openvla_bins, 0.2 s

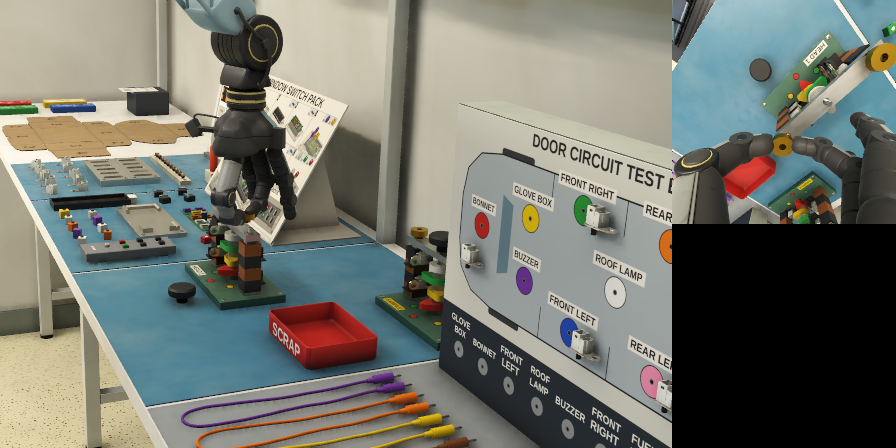R -142 -7 1513, -3 96 28, 41 -24 88, 19, tips 0 -24 157, 30 95 176, 0 19 160, -30 95 177. Base. Camera 564, 4 -96 -28

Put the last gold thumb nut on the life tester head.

128 128 129 128 128 128 8 128 128 128 128 128 128 128 128 128 128 128 128 128 128 128
